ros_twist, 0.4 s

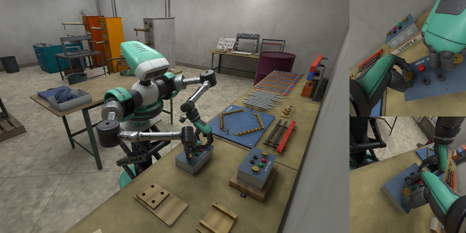R 514 -137 83, 0 0 -100, -36 93 0, 22, tips 14 29 124, 24 65 125, 7 66 124, -10 40 64, -21 39 58. L 513 -5 85, 1 -1 -100, -98 -19 -1, 26, tips 15 -27 124, 24 -68 125, 6 -69 125, -10 -40 66, -21 -39 59. Base. Camera 936 -762 721, -56 68 -48, 78 63 -1

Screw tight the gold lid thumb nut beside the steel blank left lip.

right_twist: {linear: {x: -0.006, y: -0.005, z: 0.000}, angular: {x: -0.01, y: -0.01, z: -1.93}}
right_gripper: {position: 0.005}
right_thumb: {thumb_x: 0.003, thumb_y: 0.010, thumb_z: -0.003}
right_index: {index_x: 0.000, index_y: -0.008, index_z: -0.003}
right_middle: {middle_x: -0.002, middle_y: -0.007, middle_z: -0.001}
right_ring: {ring_x: 0.000, ring_y: 0.000, ring_z: -0.006}
right_little: {little_x: 0.002, little_y: 0.003, little_z: -0.005}
left_twist: {linear: {x: -0.006, y: 0.006, z: 0.001}, angular: {x: 0.03, y: 0.00, z: -1.93}}
left_gripper: {position: 0.005}
left_thumb: {thumb_x: 0.002, thumb_y: -0.023, thumb_z: -0.005}
left_index: {index_x: 0.001, index_y: 0.016, index_z: -0.004}
left_middle: {middle_x: 0.000, middle_y: 0.016, middle_z: -0.004}
left_ring: {ring_x: 0.000, ring_y: 0.000, ring_z: -0.009}
left_little: {little_x: 0.002, little_y: 0.000, little_z: -0.008}
cmd_vel: {linear: {x: 0.000, y: 0.000}, angular: {z: 0.000}}
